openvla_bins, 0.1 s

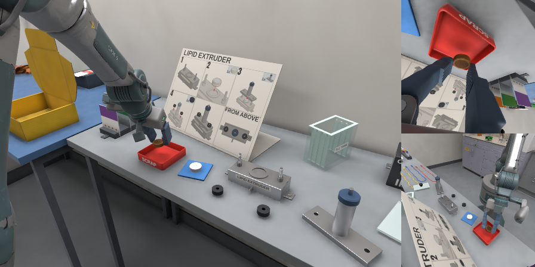R -142 11 851, 11 49 86, -95 -20 24, 32. Camera 473, -4 -88 -47

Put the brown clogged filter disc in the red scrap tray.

129 128 128 128 128 128 76
